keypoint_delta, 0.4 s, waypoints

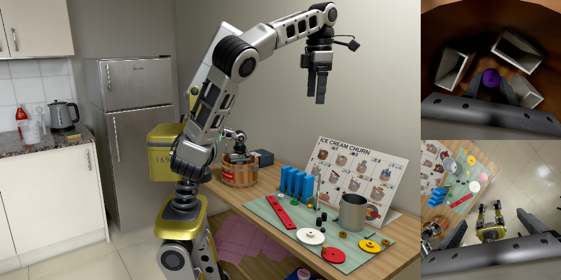R 292 137 825, 0 100 0, -13 0 -99, 110. L 146 665 1494, 0 100 0, -99 0 -17, 39. Base. Camera 712, -1 30 95, 100 2 0

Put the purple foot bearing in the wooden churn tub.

R500500500 L500514500539501507463500493 B500500500
